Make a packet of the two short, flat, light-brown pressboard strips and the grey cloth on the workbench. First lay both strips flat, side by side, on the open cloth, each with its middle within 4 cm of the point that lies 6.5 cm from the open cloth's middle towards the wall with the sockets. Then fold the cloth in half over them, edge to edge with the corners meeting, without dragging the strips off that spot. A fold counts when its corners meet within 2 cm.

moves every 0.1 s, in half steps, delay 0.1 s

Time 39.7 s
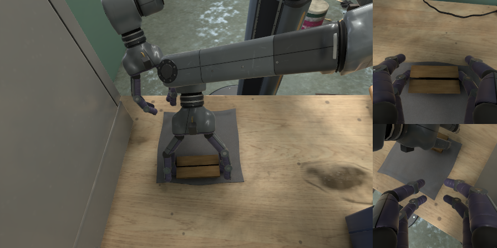C557 R467618350521587456410500456042t522469676i522530676m478530676r478470676e450574486 L492632300500571429400500500136t522578676i522423676m478433679r478567679e583539316

L500504498500500500500m500508501r500493501
Lm500506501r500495501
Lm500504500r500497500
Lm500502500r500499499
Lm500500499r500501499
L500502498m500498499r500503499
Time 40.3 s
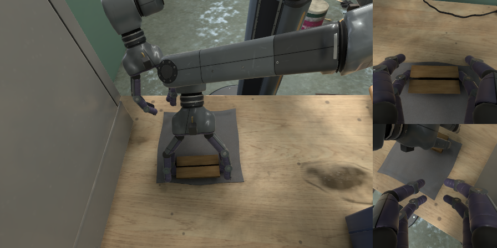C557 R467618350521588456410500456042t522469676i522530676m478530676r478470676e450574486 L492632300500571429400500500136t522578676i522423676m478432679r478568678e583539316

Lm500496499r500504499
Lm500494499r500505499
Lm500493498r500507498
L500500500m500493498r500508498
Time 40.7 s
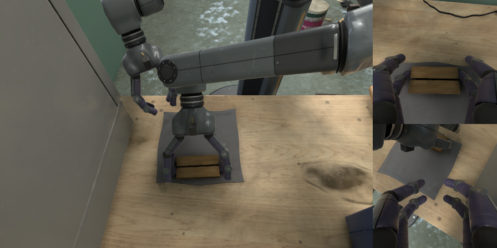C557 R467618350521588456410500456042t522469676i522530676m478530676r478470676e450574486 L492632300500571429400500500136t522578676i522423676m478429677r478570678e583539316

Lm500493498r500507498
L500496500m500494499r500506498
L500488500
L500478500m500499500r500501500
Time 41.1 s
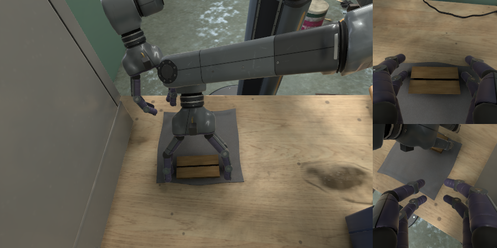C557 R467618350521588456410500456042t522469676i522530676m478530676r478470676e450574486 L492631300500571429400500500136t522578676i522423676m478421676r478578675e583538316

L500466500m500501500r500499501
L500456500
L500456500
L500466500m500501500r500499500
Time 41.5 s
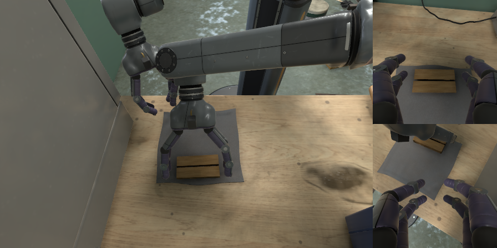C557 R467618350521588456410500456042t522469676i522530676m478530676r478470676e450574486 L492624300500571429400500500136t522578676i522423676m478422676r478578676e585536315

L500482500
hold
hold
L501500504500502500500t500496500i500503500m500505500r500496500
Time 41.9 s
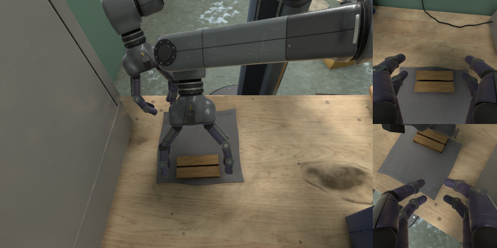C557 R467618350521588456410500456042t522469676i522530676m478530676r478470676e450574486 L492620300500571429400500500136t522578676i522423676m478422676r478577676e586534315

L506500513502504500500t500488500i500511500m500513500r500488500
L513500522504506499500t500489500i500511500m500513500r500488500
L516498530504508499500t500492500i500511500m500513500r500488500
L521498539504510499500t500495500i500511500m500513500r500488500
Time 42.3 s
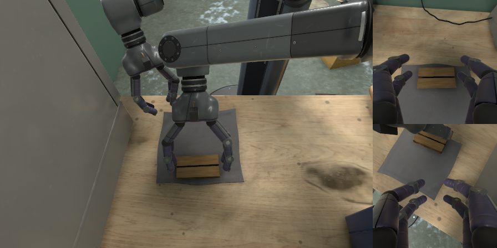C557 R467618350521588456410500456042t522469676i522530676m478530676r478470676e450574486 L494620303498572431400501504114t522567676i522433676m478435676r478566676e588534315

L527498544506512499500t500496500i500511500m500513500r500488500
L528498548508514499500t500494500i500511500m500513500r500488500
L528498552508514499500t500492500i500512500m500513500r500488500
L529500554506514497500t500491500i500512500m500512500r500488500
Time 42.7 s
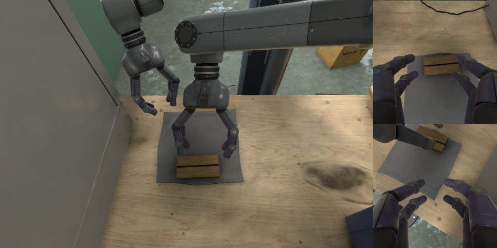C557 R467618350521587456410500456042t522469676i522530676m478530676r478470676e450574486 L499620313492575435401501514094t522560676i522447676m478451676r478551676e594532315

L530500552506514497500t500490500i500512500m500512500r500488500
L530500552508514497500t500491500i500512500m500512500r500488500
L528498552508514497500t500489500i500512500m500505500r500489500
L528498552508516499500t500488500i500505500m500505500r500495500e524484503
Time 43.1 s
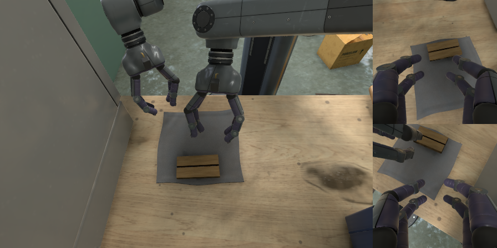C557 R467618350521587456410500456042t522469676i522530676m478530676r478470676e450574486 L505620325486579440403502524067t522548676i522462676m478466676r478536676e601530316

L530498552508516499500t500488500i500506500r500496500
L530498552506514497500t500496500i500502500m500501500r500499500
L530500552506514497500t500495499i500513498m500510498r500489498
L528500550508514499500t500496500i500502500m500501500r500499500
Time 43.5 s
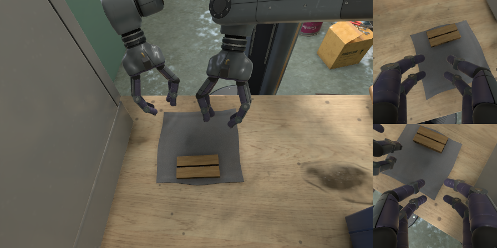C557 R467618350521588456410500456042t522469676i522530676m478530676r478470676e450574486 L511620337481582446407501536049t522536676i522468676m478469676r478531676e606527316

L527498546508512499500t500494499i500507498m500506499r500494499
L521498539506512499500t500488497i500513495m500513496r500487496
L516500530504510499500t500499500i500496501m500497501r500503501
L511500524504506499500
